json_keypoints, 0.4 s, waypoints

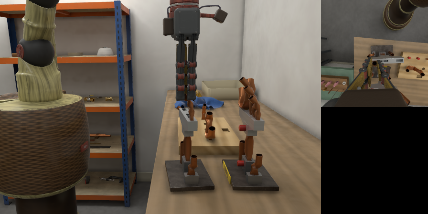R 633 -313 246, 1 1 -100, -26 97 0, 14. Camera 691 -920 345, -18 96 -22, 98 18 -2
{"arm": {"points": [632.0, -313.7, 366.0, 637.4, -329.3, 245.9, 628.7, -296.7, 246.0]}}

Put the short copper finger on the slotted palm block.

{"arm": {"points": [631.6, -314.0, 358.8, 635.3, -322.9, 238.8, 630.2, -303.6, 238.9]}}
